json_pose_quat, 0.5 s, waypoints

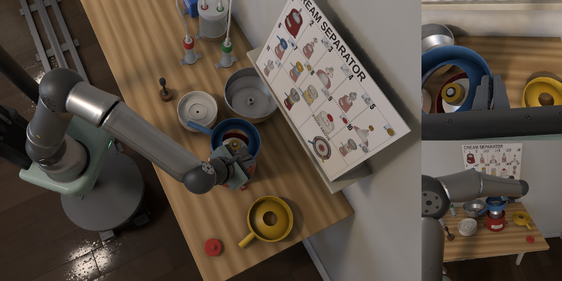R 658 124 1014, 45 56 -70, 78 -62 1, 5. Base. Camera 647 -172 1934, -11 33 -94, 95 31 -1
{"arm": {"position": [0.658, 0.124, 1.014], "rotation": [0.167, -0.829, -0.401, -0.351], "gripper": 0.005}, "base": [0.000, 0.000, 0.000]}

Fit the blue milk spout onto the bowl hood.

{"arm": {"position": [0.658, 0.124, 0.949], "rotation": [0.168, -0.830, -0.401, -0.351], "gripper": 0.000}}
